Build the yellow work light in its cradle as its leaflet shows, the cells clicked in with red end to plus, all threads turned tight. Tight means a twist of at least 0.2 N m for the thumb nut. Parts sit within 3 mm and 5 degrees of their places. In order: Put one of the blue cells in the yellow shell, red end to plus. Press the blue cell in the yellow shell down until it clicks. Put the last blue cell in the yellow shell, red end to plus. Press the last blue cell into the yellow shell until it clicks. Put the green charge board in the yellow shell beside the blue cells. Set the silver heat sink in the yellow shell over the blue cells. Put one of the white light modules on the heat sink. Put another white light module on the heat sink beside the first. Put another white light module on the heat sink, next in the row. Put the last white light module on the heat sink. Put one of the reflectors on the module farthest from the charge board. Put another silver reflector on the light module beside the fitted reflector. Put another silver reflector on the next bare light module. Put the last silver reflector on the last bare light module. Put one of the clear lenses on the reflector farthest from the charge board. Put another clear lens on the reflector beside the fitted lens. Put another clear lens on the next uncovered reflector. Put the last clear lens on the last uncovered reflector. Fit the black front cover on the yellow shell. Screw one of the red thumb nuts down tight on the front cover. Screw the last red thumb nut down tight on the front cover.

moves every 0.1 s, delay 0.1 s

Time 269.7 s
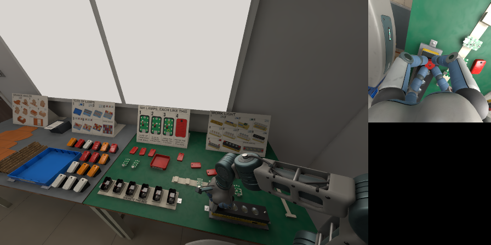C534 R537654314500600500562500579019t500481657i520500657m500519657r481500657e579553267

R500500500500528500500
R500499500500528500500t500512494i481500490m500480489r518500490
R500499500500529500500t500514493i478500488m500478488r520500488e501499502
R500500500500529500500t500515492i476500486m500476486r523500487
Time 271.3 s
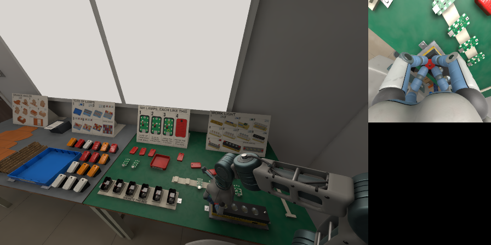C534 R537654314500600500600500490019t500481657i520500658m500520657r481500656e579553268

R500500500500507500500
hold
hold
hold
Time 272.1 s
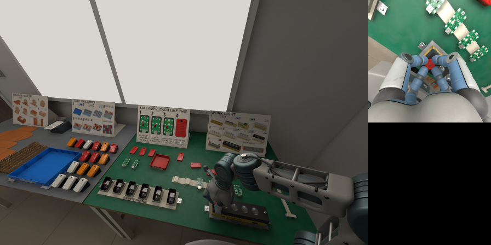C534 R537654314500600500597500476019t500482657i520500658m500520657r482500656e579553268

hold
Ri475500486m501475486r521500489
Rm501475486
Rm501475486
Rm501475486r521500488
R500500500500507500500m501475486
R500500500500517500500m502475486
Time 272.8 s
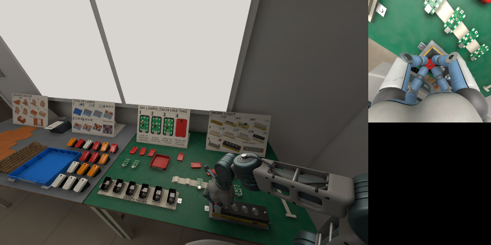C534 R537654314500600500597500475019t500482657i520500658m500520657r482500656e579553268

R500500500500519500500m502476486
Rm502476486
Rm502476486
Rm502476486
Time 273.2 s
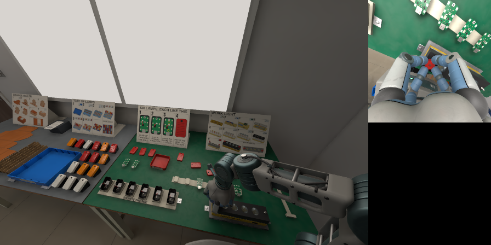C534 R537654314501600500590500456019t500482657i519500657m500519657r482500657e579553268

Rm502476486
Rm502476486
Rm502476486
Rt500511495i481500490m501481490r516500492
R500499500t500504498i493500497m500494497r506500497
Rt500499500i501500500m500501500r499500500
R500499500t500497500i503500500m500503500r497500500
R500497500t500495500i505500500m500505500r495500500
R500493500t500487500i513500500m500512500r487500500
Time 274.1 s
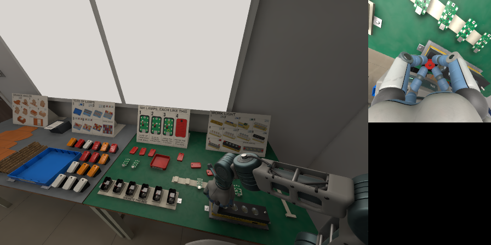C534 R537653314501600500590500456023t500480657i522500658m500522658r479500657e579553267

R501487501i511500500r489500500
R504482505500494500500t500492500i507500500m500507500
R508481509500485500500t500498500r497500500
R512489515500476500500
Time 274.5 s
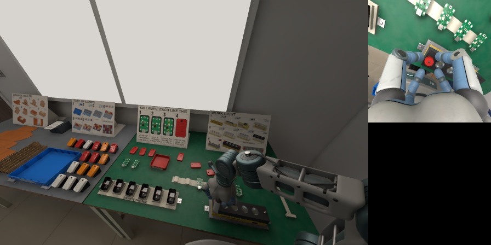C534 R537648315500600501591500459046t500467657i532500658m500532658r468500657e581553266

R516500519500470500500
R518506520500468500500
R518508520500468500500
R518508520500467499500
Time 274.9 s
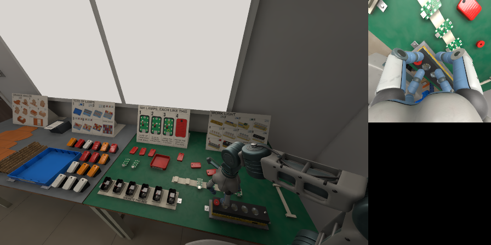C534 R544647322500600500600500498046t500467657i532500658m500532658r468500657e581553267

R518508521500467499500
R518507520500467500500
R518507520501467500500
R518507520501467500500
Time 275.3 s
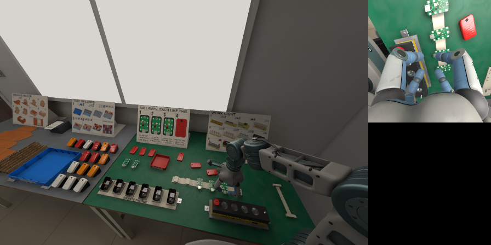C534 R551650331500600499589501545046t500467657i532500658m500532658r468500657e580553273

R518508520500467500500
R518508520500467499500
R518508520501468499500
R518507520501468500500
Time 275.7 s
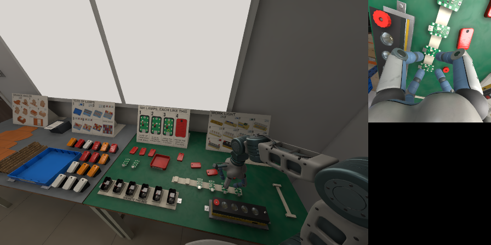C534 R559653340500600499557501582046t500467657i532500658m500532658r468500657e579554279

R518507520501467500500
R518508520500467500500
R518508520500467499500e502509518
R518508520501467499500e503510516
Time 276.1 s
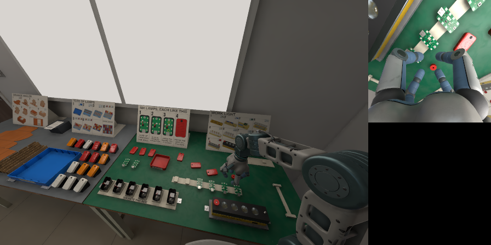C534 R567656348499600499513501599046t500467657i532500658m500532658r468500657e580556287

R517509518501468500500
R513513515501470500500
R509516511501474500500
R505515505500483499500
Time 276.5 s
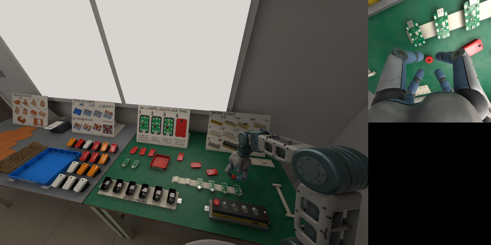C534 R574661356499600500466500594046t500467657i532500658m500532658r468500657e581560294

R502512502500492499500
R500507500
hold
hold
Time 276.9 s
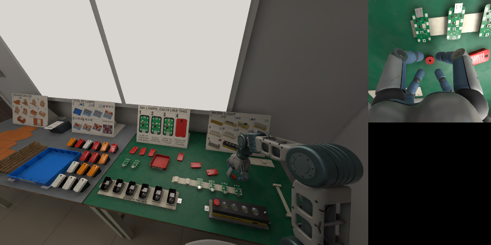C534 R575666358500600499451501587046t500467657i532500658m500532658r468500657e581562297

hold
hold
R500500500
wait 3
R499503500t500505500i494500500m500495500r504500501
R499506500
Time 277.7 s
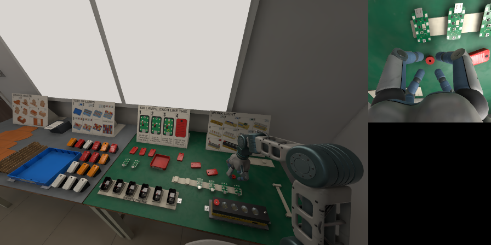C534 R575666358500600500452500587046t500467657i532500658m500532658r468500657e581562297

R499510501i494500500m500495500r504500500
R499513501t500505500i494500500m500495500r506500500
R500512500i494500500m500495500r506500500
R500507500t500505500i494500500m500495500
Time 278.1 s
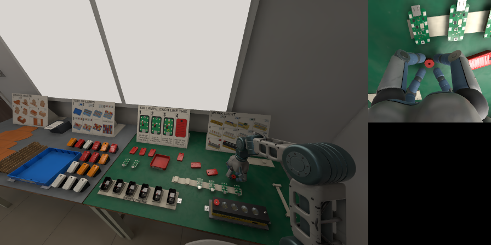C534 R575671358500600499452501587033t500474657i525500658m500526658r473500658e580563299

R500503500t500505500i494500500m500495500r505500500
Rt500505500i494500500m500495500r506500500
Rt500505500i494500500m500495500r506500500
Rt500499500i499500499m500494500r500500499
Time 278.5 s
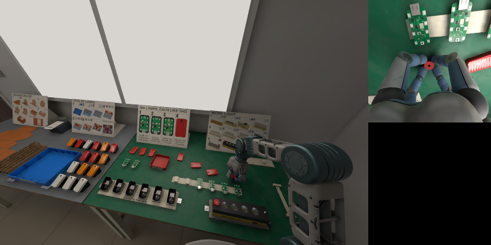C534 R575672358500600500452500587023t500479658i520500659m500521658r478500658e580564300

Rt500503498i494500497m500496498r505500497
Rt500506497i489500495m500492496r510500495
Rt500508496i487500494m500490494r513500494
Rt500506498i490500496m500492496r511500496
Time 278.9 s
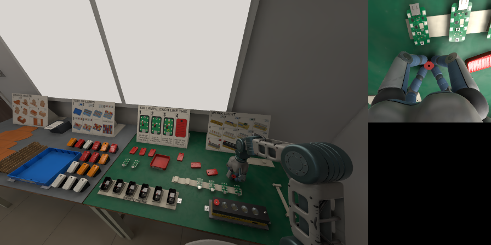C534 R575672358500600500452500587021t500479657i519500658m500519658r479500658e580564300

Ri490500495r510500496
hold
Rm500492496
R500499500
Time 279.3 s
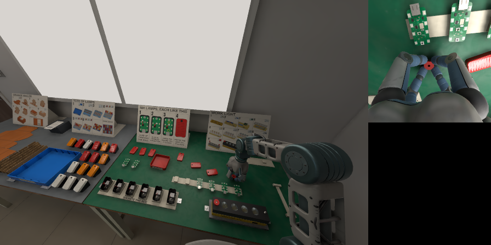C534 R575672358500600500452500587021t500479657i518500658m500519657r479500658e580564300

R500497500
R500494500
R500490500
R500483499500496501500
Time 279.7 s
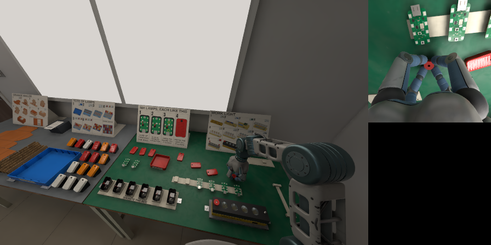C534 R575670358500600500452500587021t500479658i518500658m500519657r479500658e580563300

R501475496500489501500
R503471490500481500500
R504471482500473500500t500507497i489499495m500491496r511499495
R505477475500469500500i488499494m500490495r513499494
